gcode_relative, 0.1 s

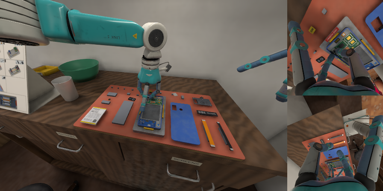R 362 -218 186, 1 1 -100, -46 89 0, 16, tips 0 -15 123, 96 0 109, 0 15 123, -96 0 109. L 479 72 48, 0 3 -100, -2 -100 -3, 9, tips 0 11 123, 94 0 111, 0 -11 123, -96 0 109. Base. Camera 161 19 292, 78 18 -60, 22 -98 0

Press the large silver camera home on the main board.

T1 G91 G1 X0.0 Y0.0 Z0.0 A0.0 B0.0 C0.0 S16.1
T2 G91 G1 X0.4 Y0.0 Z2.7 A0.0 B0.0 C0.0 S9.0
